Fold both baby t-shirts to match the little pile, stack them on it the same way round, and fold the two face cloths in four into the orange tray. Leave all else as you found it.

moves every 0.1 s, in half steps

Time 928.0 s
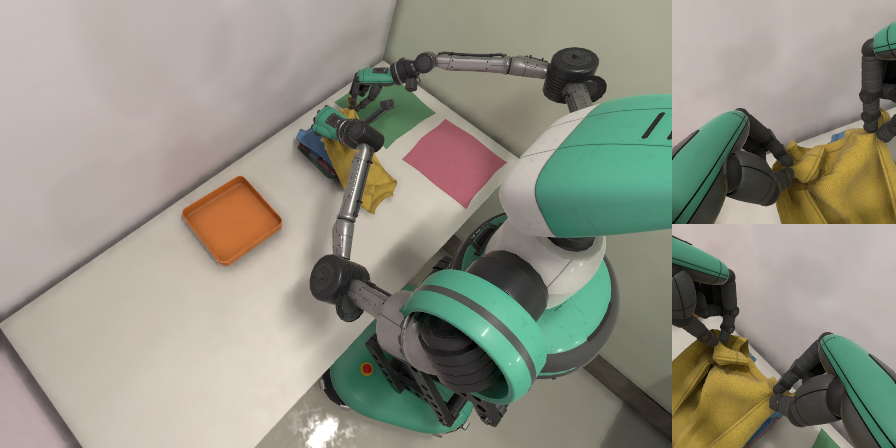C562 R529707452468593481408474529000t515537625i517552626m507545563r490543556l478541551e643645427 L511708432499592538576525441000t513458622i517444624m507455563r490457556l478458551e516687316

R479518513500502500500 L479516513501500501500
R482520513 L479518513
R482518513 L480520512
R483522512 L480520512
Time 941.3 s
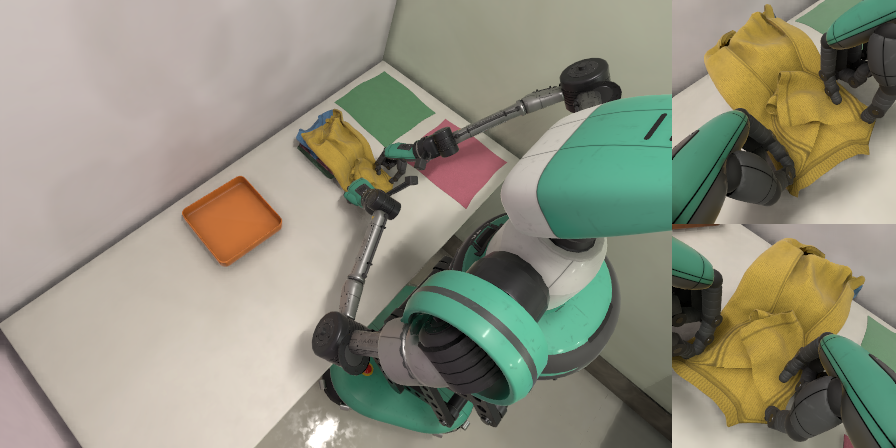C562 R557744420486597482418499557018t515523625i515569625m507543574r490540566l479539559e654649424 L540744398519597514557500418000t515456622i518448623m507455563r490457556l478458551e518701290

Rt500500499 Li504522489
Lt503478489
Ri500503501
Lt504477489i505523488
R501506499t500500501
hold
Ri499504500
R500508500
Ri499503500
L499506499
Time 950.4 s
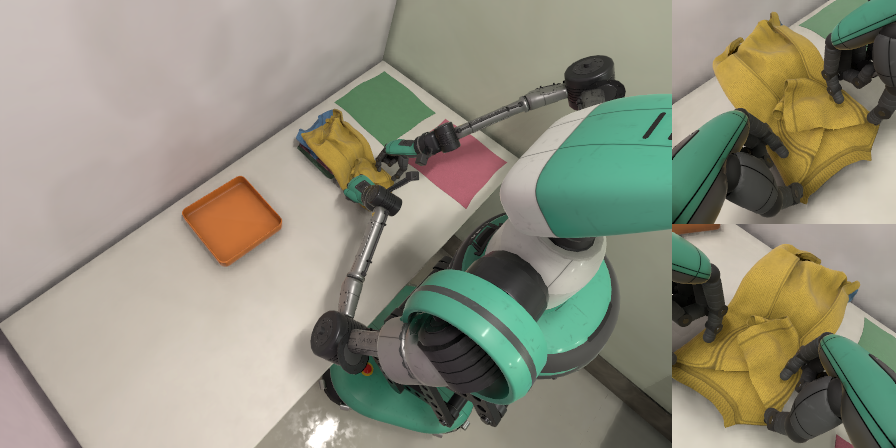C562 R557740420488597481418501557022t515521625i515573625m507543574r490540566l479539559e655647424 L540740398519597514558500419019t515477625i515430625m506456575r490459566l479461559e517701290

R499508501501500501500 L497510500
R499508501 L497508500
R499506501 L497508500
R499504501
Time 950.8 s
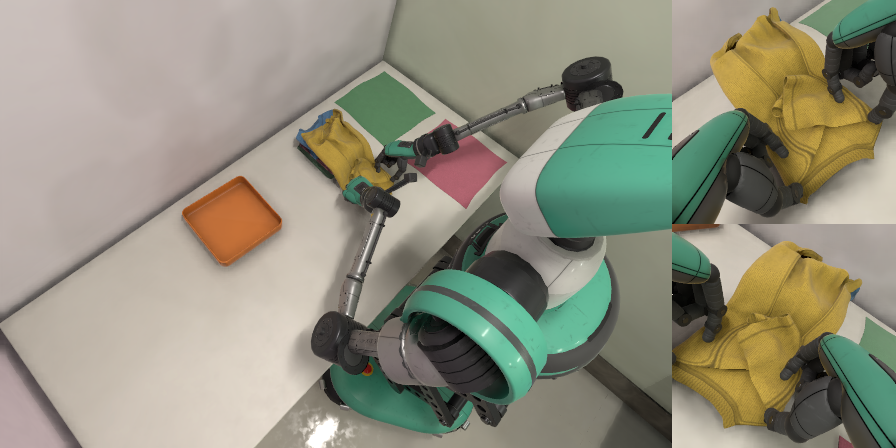C562 R557742420487597481418500557022t515521625i515573625m507543574r490540566l479539559e655648424 L539742398519597514558500419019t515477625i515430625m506456575r490459566l479461559e517701290

L500502500
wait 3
R500500500 L500502500
R500504500 L501504501
R499506499 L501506501
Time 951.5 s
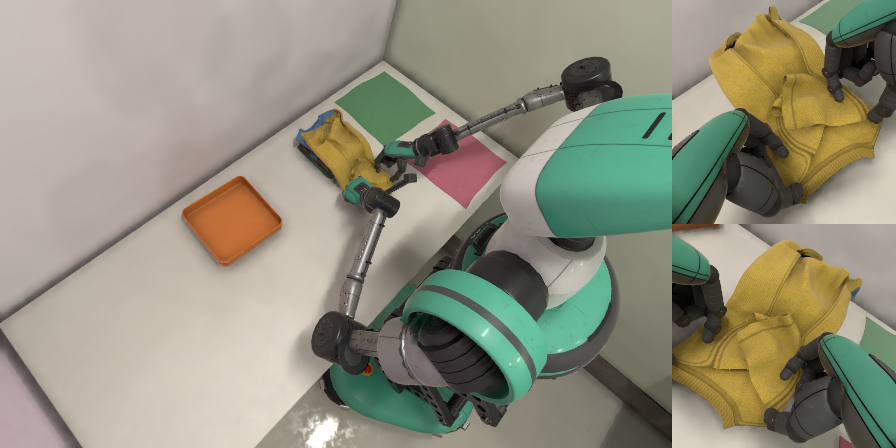C562 R557742420487597481418500557022t515521625i515573625m507543574r490540566l479539559e654648424 L539742398519597514558500419019t515477625i515430625m506456575r490459566l479461559e518701290

R499506499 L501506501
R499506499 L501506501
R500508497 L503506500
R500508497
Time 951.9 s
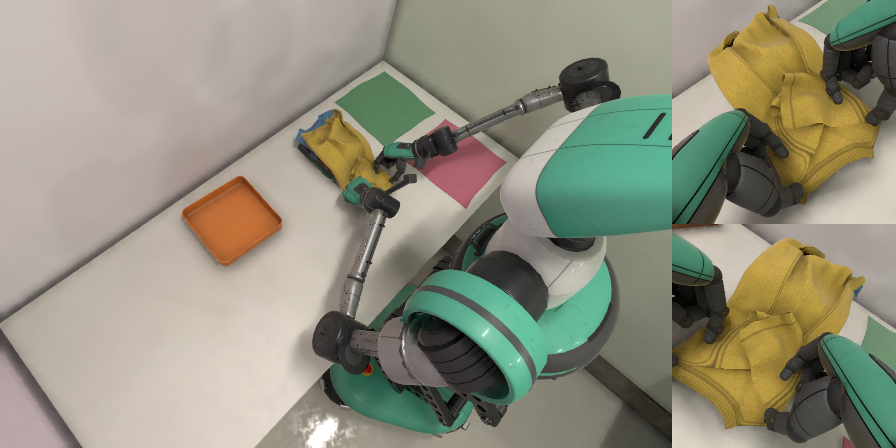C562 R557744420487597482418500557022t515521625i515572625m507543574r490540566l479539559e654649424 L539743399519597514558500419018t515477625i515430625m506456575r490459566l479461559e518701290

R501508499
R500508500
Ri500500501 Lt501500499
hold
R501508499
hold
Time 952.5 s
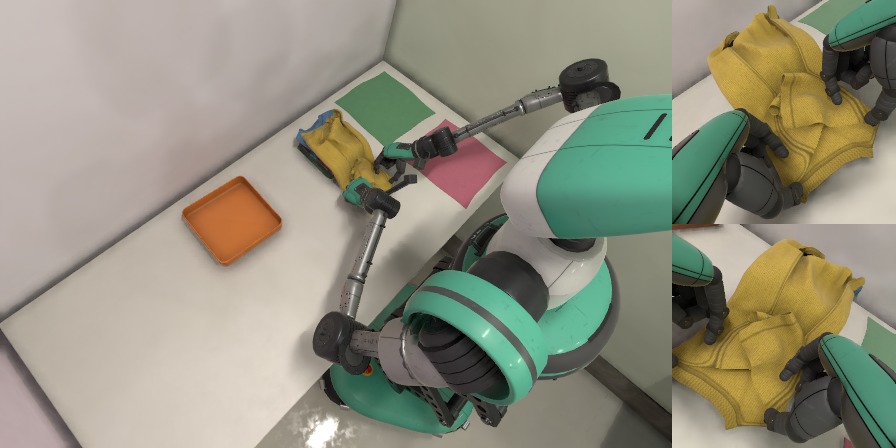C562 R557744420486597482418499557021t515521625i515572625m507543574r490540566l479539559e654649424 L539743399519597514558501419018t515477624i515430625m506456575r490459566l479461559e518701290

Rt500506500i500495500 L500506500t500497500i500504500
R501508499
Ri500494500 Li500504500
Rt500505500i500494500 L501508499t499497500i500504500
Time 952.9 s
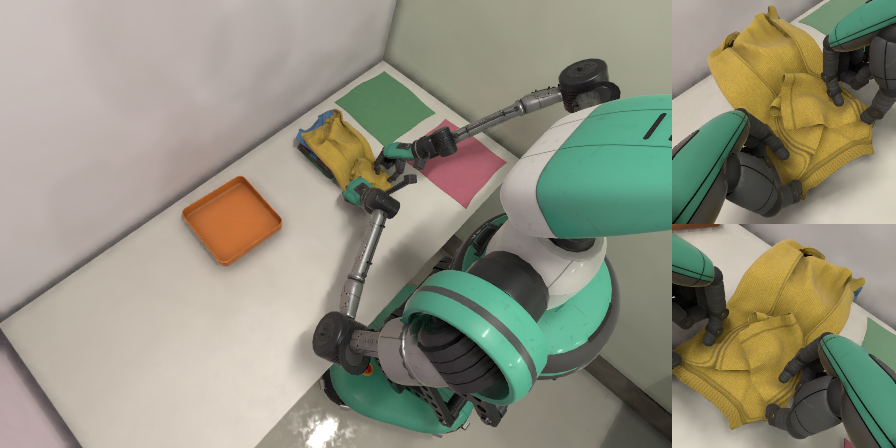C562 R556744420486597482418499557015t515526625i515568626m507543574r490540566l479539559e654649424 L539743399519597515558501419014t516474624i515432625m506456574r490459566l479461559e518701290

R504506499t500505500i500494500 Li500504500
Rt500505500i501493500 Lt500497500i500504500
R503508500t500505500i501493500 Lt500497500i500505500
Rt500505500i501493500 Li500505500
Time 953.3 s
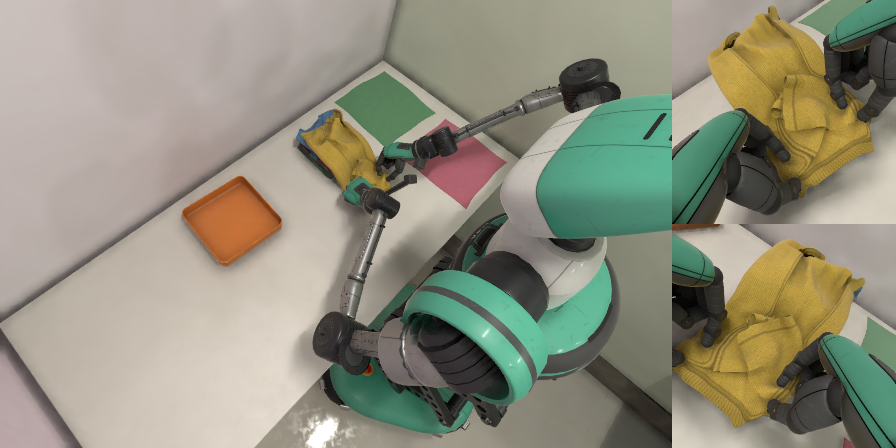C562 R556743420486597482418499557006t516532625i516562626m507543574r490540566l479539559e654649424 L539743399519597515558501419010t515471624i515436626m506456574r490459566l479461559e518701290

Rt499505500i500493500 Lt500497500i500505500
Rt499505499i500492499 L501508499t500497501i501506500
Rt499506499i500494499 Li501506500
Rt500506500i500498499 Lt500496500i501506500
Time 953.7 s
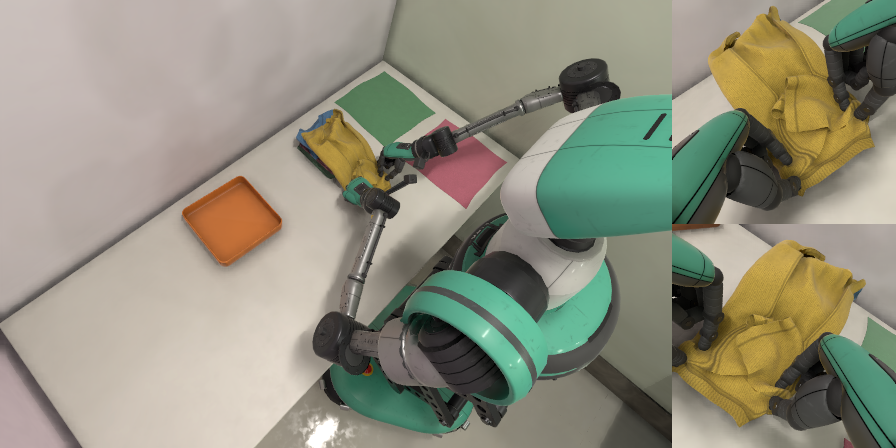C562 R556743420486597482418499557000t515536625i516557626m507543574r490540566l479539559e654649424 L539743399519597515558501419005t515469625i516441626m506456574r490459566l479461559e518701290

Lt499493500i500507500
Rt500507499 Li500507499
R503506500t500509499 L501508499t500493499i500502499
Rt500507499i501497499 Lt500492499
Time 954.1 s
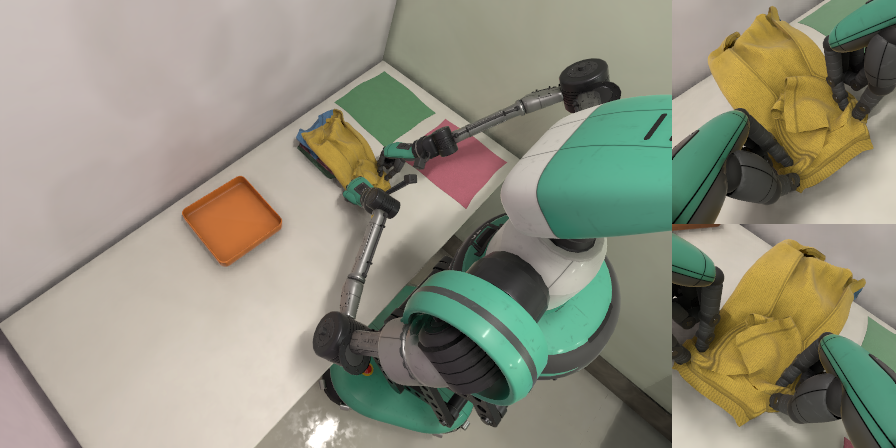C562 R557743420486597482418499557000t515539626i516559626m507543574r490540566l479539559e654649424 L539743399519597515558501419000t515465625i516443626m506456574r490459566l479461559e518701290

R503508500t501515495i503485495m500500499r500500499l500500499 Lt500491499
Rt503526488i505474489m500500497r500500497l500500497
Rt503533483i506466483 Lt500491497i501510497m500500499
Rt503532483m500500497r500500497 Lt502480492i504522492m500500497r500500497l500499498
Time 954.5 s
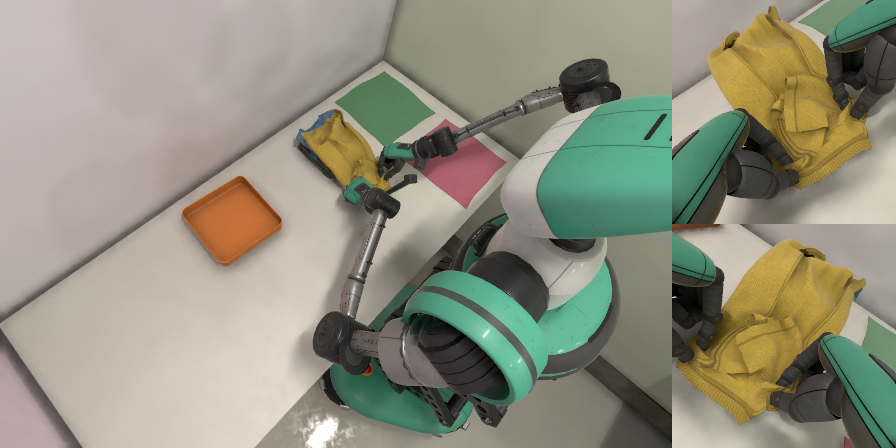C562 R557743420486597482418499557000t516541625i516557626m507543572r490540563l479539557e654649424 L540743399519597515558501419000t516462625i516443626m506456574r490459566l479461559e518701290

Rm500500497r500500497l501501497 Lt503470485i506532485l501500497
Rm500500497 L501506499t504467483i507533483m500500497r500500497l501500497
Rm500500497r500500497 Lm500500497r500500497l501499498
Rm500500497r500500497l500500498 Lt503467484m500500497l501499498
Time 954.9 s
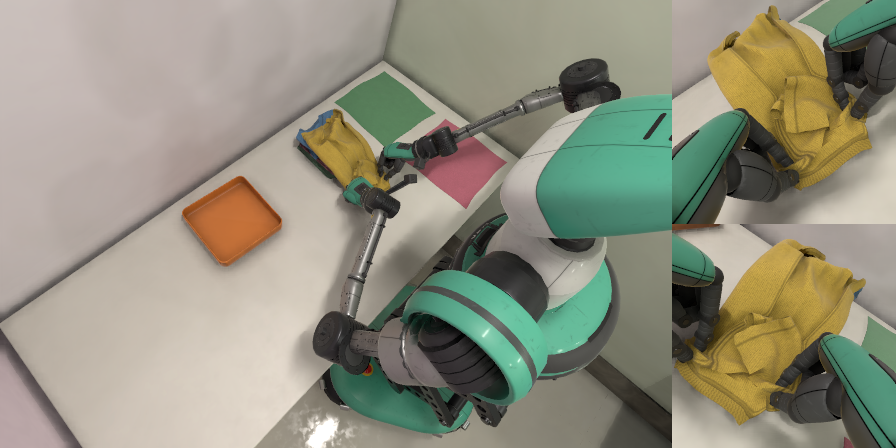C562 R557743420486597482418499557000t516540625i516557626m507544568r490540560l479540554e654649424 L540743399519597514558501419000t516462625i516446626m506456570r490459562l479460556e518701290

Rm500500497l500500498 L501508499m500500497r500500497l500500498
Rm500500497r500501497l500500498 Lm501500497r500500497l500500498
Rm500500497l500501498 Lm501500497l500500498
Lm500500497r500499497l500499498
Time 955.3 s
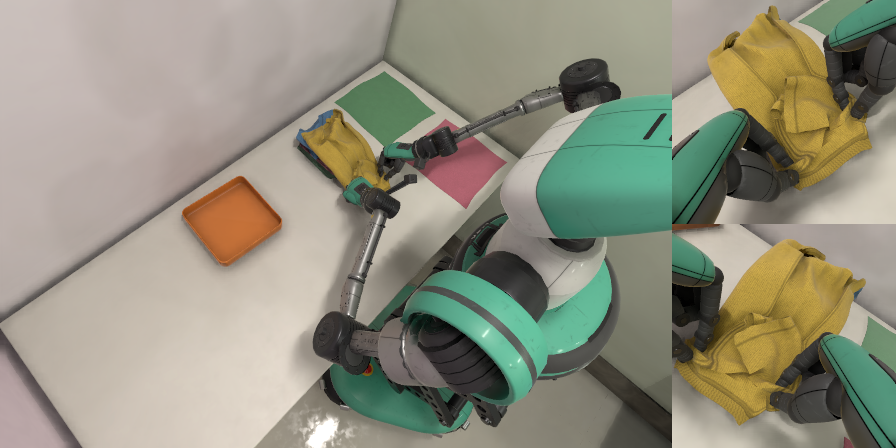C562 R557743420486597482418499557000t516540625i516557626m507544564r490541557l479540552e654649424 L540743399519597515558501419000t516462625i516446626m507456566r490459559l479460553e518701290

Rm500501498r499501499l500501499 Lm500500497l500499498
Rl500501499 Lr500499498
Rr499502499 Lm500499498r500499499l500499499
R500508500 Lr500499499
hold
Lr499499499
R503508500i506469484
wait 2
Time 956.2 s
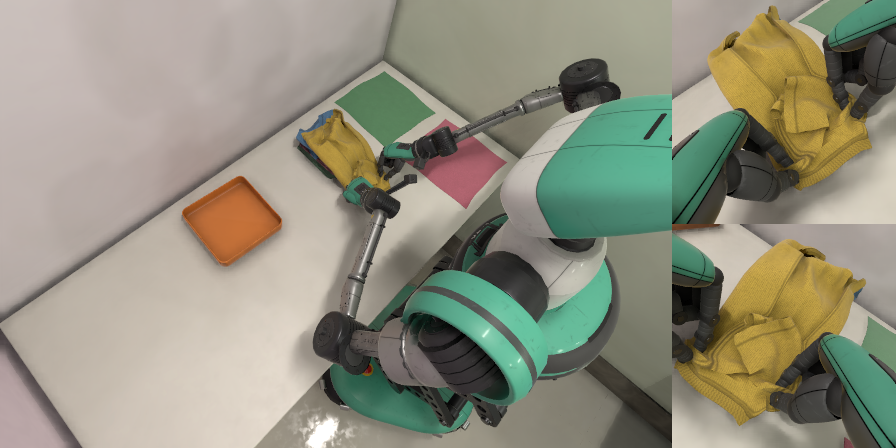C562 R557743420486597482418499557000t516540625i516557626m507545563r490543556l478542550e654649424 L540743399519597515558501419000t516462625i516446626m506455563r489457556l478458551e518701290

hold
R503506500
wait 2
R503498503 L499498499
R503490503500502500500 L499490499500502500500
R503476506501502501500 L499478499503502500500
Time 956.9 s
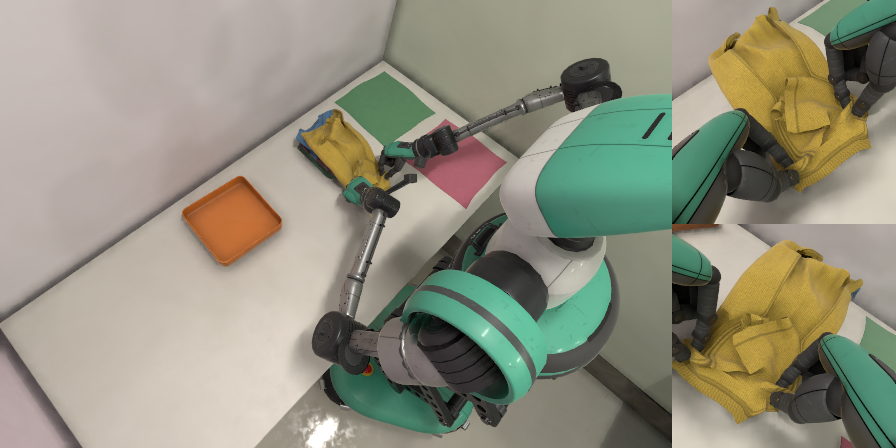C562 R557742420486597482418499557000t516540625i516557626m507545563r490543556l478542550e654649424 L539742399519597514558501418000t516462625i516446626m506455563r489457556l478458551e518701290

R503466503501504501500 L499466499504502501500
R501456501503504503500 L497458497503502503500
R501454499504502504500 L497456497504502504500
R503454500506502506500 L501454499507502504500
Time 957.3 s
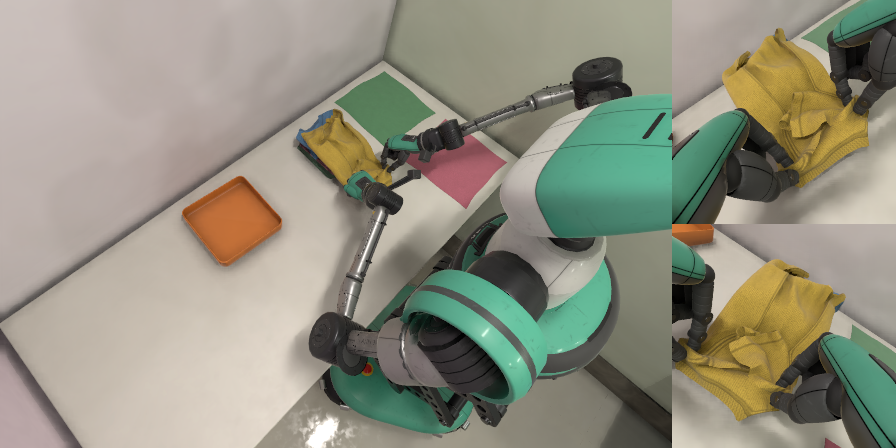C562 R557733421484597485419496559000t516540625i516557626m507545563r490543556l478542550e659646422 L539733398517597517557505418000t516462625i516446626m506455563r489457556l478458551e516700290

R503454500504500507500 L503454497507502504500
R503452497504500507500 L503452497507500504500
R501452496506500508500 L501452499507500504500e489492503
R500452497507500507500 L500452500509500506500
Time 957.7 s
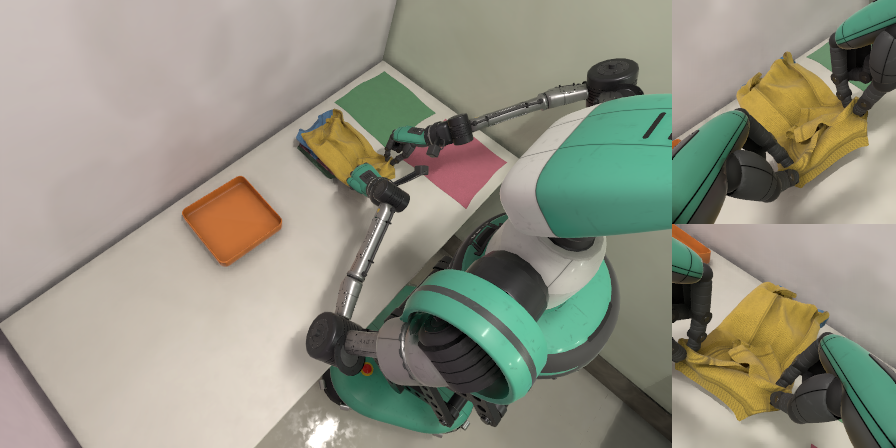C562 R558724420478597488420489559000t516541625i516557626m507545563r490543556l478542550e665644420 L539723398514596523556511418000t516462625i516446626m506455563r489457556l478458551e515699289

R497454503504500507500 L499454501509500506500
R494454506504500507500 L494454506507500504500
R492454509504500507500 L490454510506500506500
R489454512507500507500 L486454514506500506500
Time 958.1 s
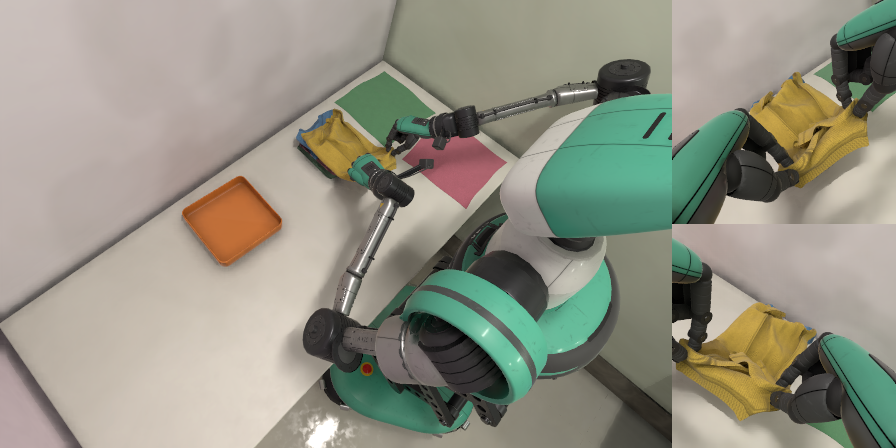C562 R556714422473596492421483558000t516541625i516557626m507545563r490543556l478542550e669643418 L538714400510596527556517419000t516462625i516446626m506455563r489457556l478458551e513698291

R486456514506500508500 L485458516509500506500
R485462516504500507500 L483462517509500506500
R483464517504500507500 L482464519507500504500
R481466520506500506500 L478466523507500504500
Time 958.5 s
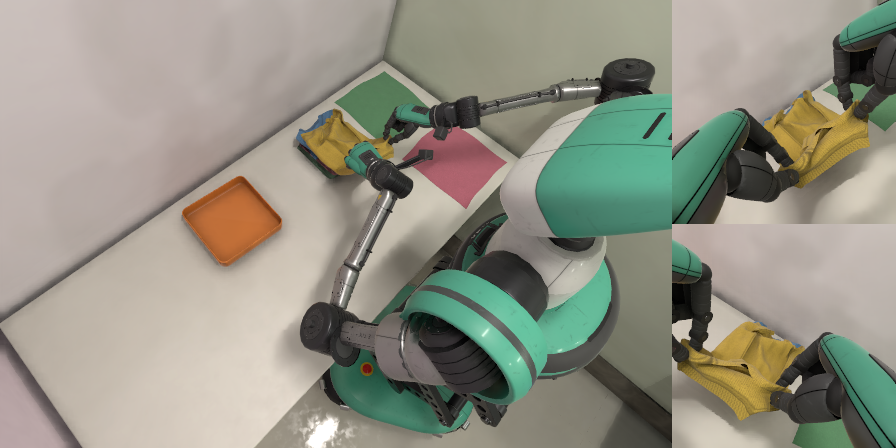C562 R553706425468595495422477558000t516541625i516557626m507545563r490543556l478542550e669642417 L534706404507594532555523420000t516462625i516446626m506455563r489457556l478458551e512696294

R478468523507500507500 L475468526507500504500e486484514
R474472527506500508500 L472474529509500506500e486484514
R474476527504500507500 L469476529509500506500
R472484529504500507500 L469484529507500504500
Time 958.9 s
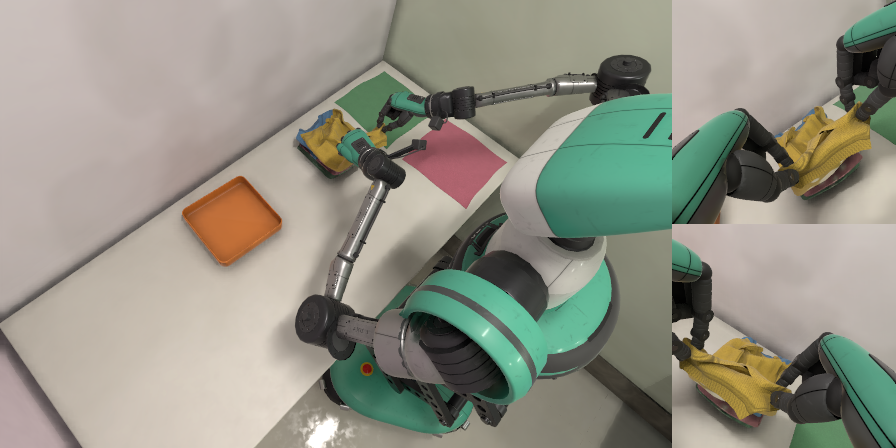C562 R547701431464593499423471557000t516541625i516558626m507545563r490543556l478542550e667641419 L528701410504593537554530421000t516462625i516446626m506455563r489457556l478458551e509693297

R472488529506500506500e475492515 L471488530507500504500
R474492530506500506500 L469494532506500503500
R472492529506500506500 L469494532506500503500
R474496527503500506500 L471494530506500503500
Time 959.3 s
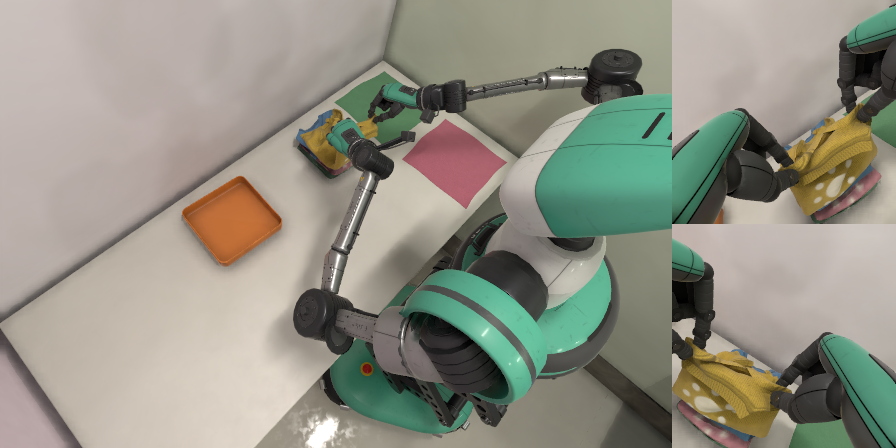C562 R541700437460592502424466555000t516541625i516558626m507545563r490543556l478542550e662640422 L521699416502591541553533422000t516462625i516446626m506455563r489457556l478458551e508691300

R475496526503500506500 L474496527506500503500
R479496522 L478498523506500503500
R486498517503500503500 L483500517
R492498509 L492498509
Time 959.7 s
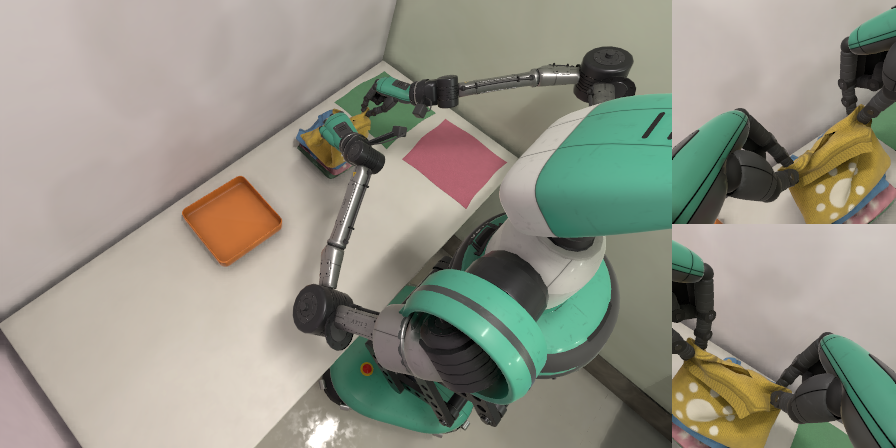C562 R537699441458591503425463555000t516541625i516558626m507545563r490543556l478542550e658640423 L517699420501590543553536423000t516462625i516446626m506455563r489457556l478458551e508690301

L496498501501500501500
hold
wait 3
L500500500
hold
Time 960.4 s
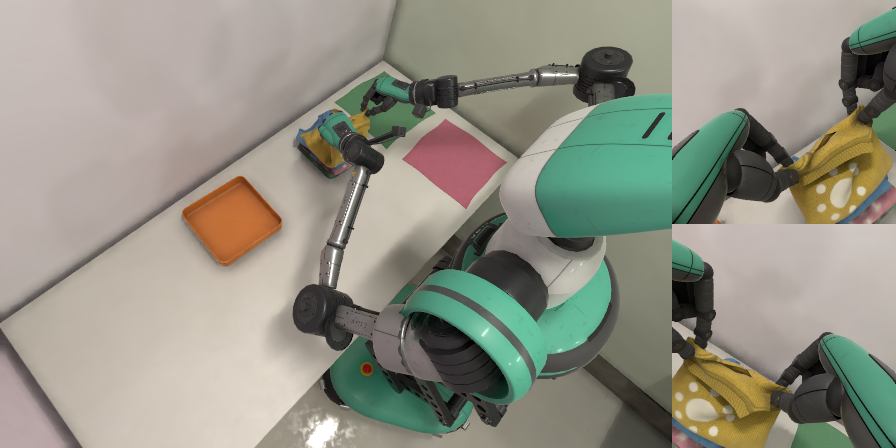C562 R536699441458591503425463555000t516541625i516558626m507545563r490543556l478542550e658640423 L517699420500590544552537423000t516462625i516446626m506455563r489457556l478458551e508690301

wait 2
R496500504 L496500504
R492500511501500501500 L490502510501500501500
R486502517503500503500 L483504517503500503500
R481504520503502503500 L481506520503498503500
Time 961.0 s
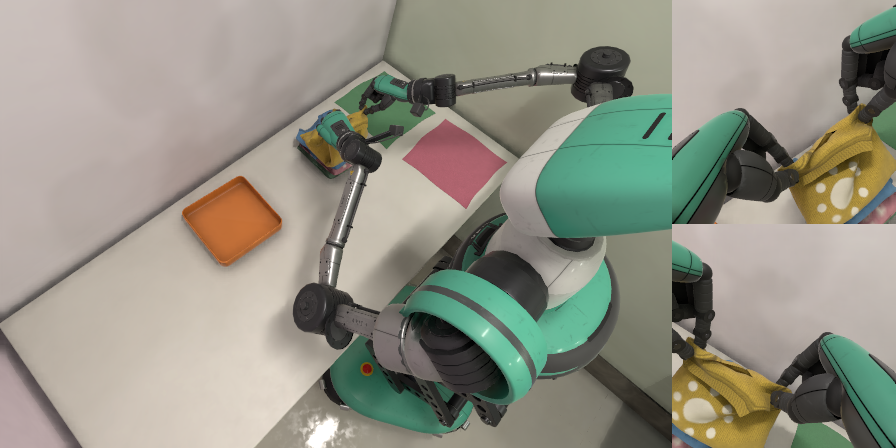C562 R535699443457590504425462555000t516541625i516558626m507545563r490543556l478542550e656641424 L515700422499590544552538424000t516462625i516446626m506455563r489457556l478458551e508690302

R478506523504502504500 L478506523504498504500e496492510
R478508523504500504500 L476508524504500504500
R479510524504500504500 L474510524506500503500
R479512524503500506500 L476512524506500503500
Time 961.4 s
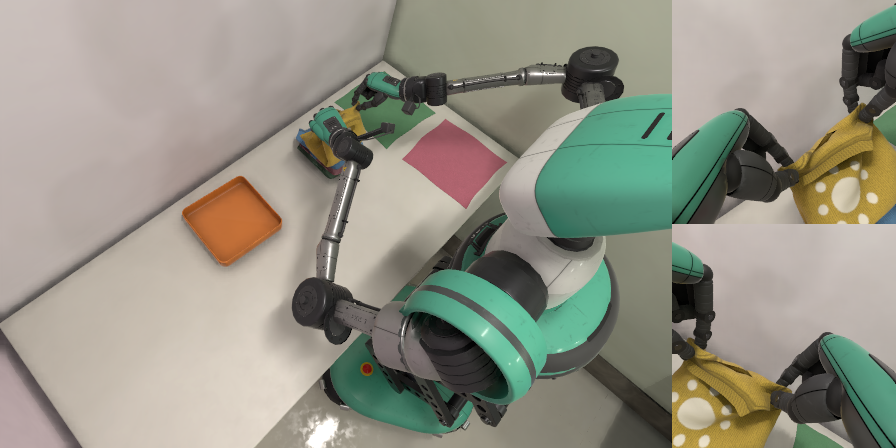C562 R530701447455589506427459554000t516541624i516558626m507545563r490543556l478542550e651643425 L510701427497588547551541425000t516462625i516446626m506455563r489457556l478458551e508688304

R481514523503502506500 L478514523506500503500
R479514522504502504500 L478514523504500504500
R481516520504500504500 L478516520
R482518519 L478518520504500501500
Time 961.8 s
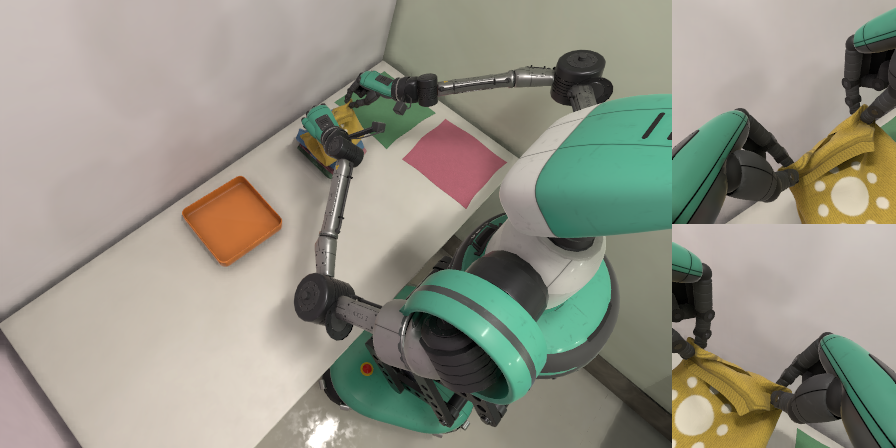C562 R525704452452587508428455553000t516541624i516558626m507545563r490543556l478542550e647646426 L505704432495587549550544426000t516462625i516446626m506455563r489457556l478458551e508688307

R483522520503500503500 L481524520504500501500
R483524520503500503500 L481526520506500503500
R486526517503500503500 L483524517
R487524513503500503500 L485522513503498503500
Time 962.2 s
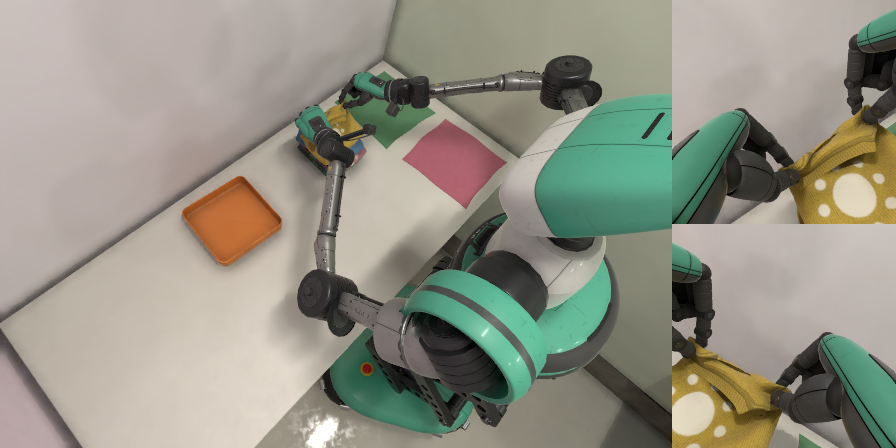C562 R522709456450586509429453552000t516541624i516558626m507545563r490543556l478542550e643650427 L501709436494586551550547427000t516462625i516446626m506455563r489457556l478458551e510688309

R490520510503502503500 L487518510
R493514507 L492516509501500501500
R496508504 L496508504
hold
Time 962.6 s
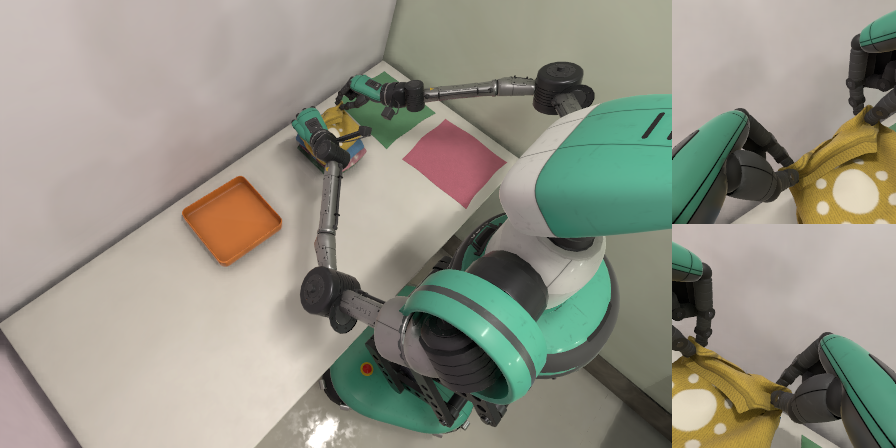C562 R520712457449585510430452552000t516541624i516558626m507545563r490543556l478542550e641654426 L499713438493585552550548428000t516462625i516446626m506455563r489457556l478458551e511688310

hold
R501498499
hold
hold
R500504500 L500504500
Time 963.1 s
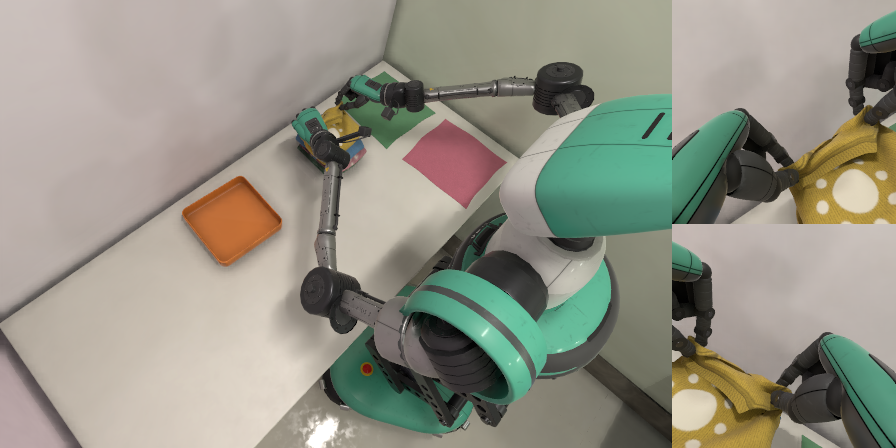C562 R520712457449585510430452552000t516541624i516558626m507545563r490543556l478542550e641654426 L499713438493585552550548428000t516462625i516446626m506455563r489457556l478458551e511688310

R501508499501500501500 L500508500501500501500
R501512499e499506499 L501512499
R501514499 L503514497
R501516499500498503500 L503516497503500500500
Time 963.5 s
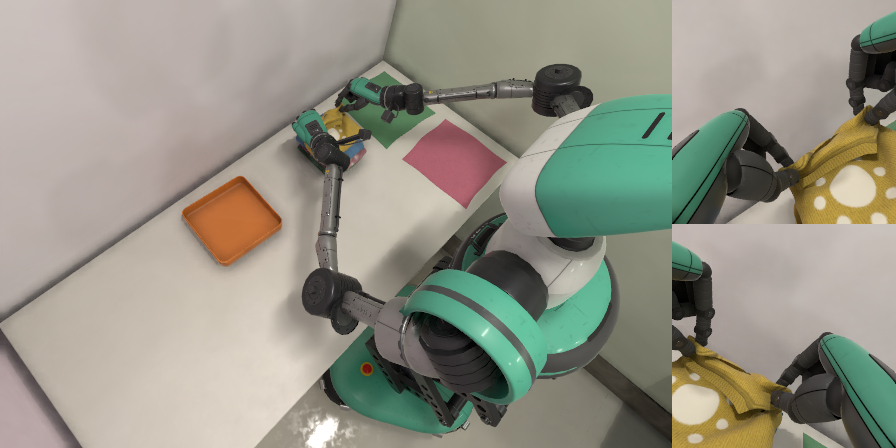C562 R520715457448585511430451552000t516542624i516558626m507545563r490543556l478542550e640655426 L499715438493585552549549428000t516462625i516446626m506455563r489457556l478458551e512689310

R503522497 L501520499
R503520497 L501520499
R501518496501500501500 L501516499501500501500
R501514499 L501514499
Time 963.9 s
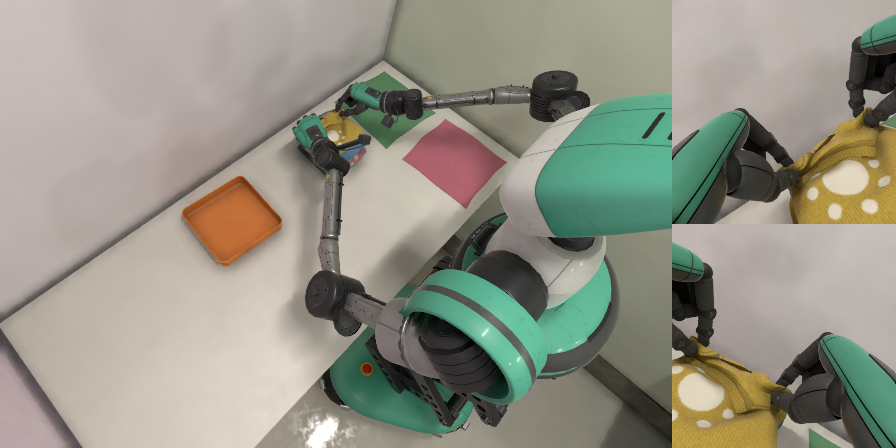C562 R520719457447584511430450552000t516542624i516558626m507545563r490543556l478542550e641659425 L499719438492584553549550429000t516462625i516446626m506455563r489457556l478458551e514691309

R501510499 L501512499
hold
R500502500
R500500500
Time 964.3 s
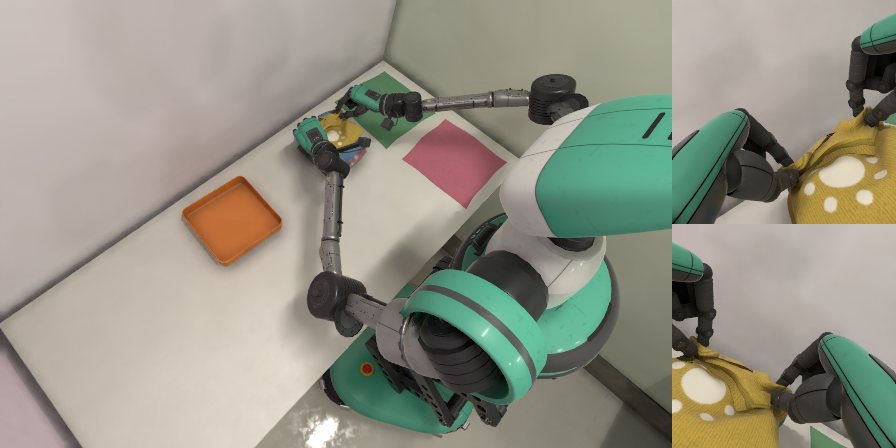C562 R521720457447584511430450551000t516542624i516558626m507545563r490543556l478542550e641661424 L499720437492584554549550429000t516462625i516446626m506455563r489457556l478458551e515692309

hold
hold
R497500503 L497498503
R494498506 L494498506e494492506
R492498509 L493498507e494492506
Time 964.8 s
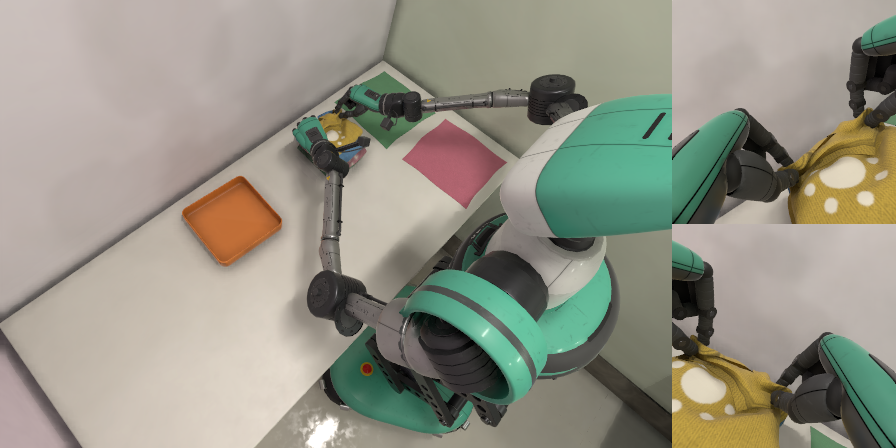C562 R520720457447584511431450551000t516542624i516558626m507545563r490543556l478542550e640661424 L499720438492584554549550429000t516462625i516446626m506455563r489457556l478458551e514691309

R490498507 L492498506e496492507
R492498506 L493498507
R493498507 L493498507
R494500509 L493500507
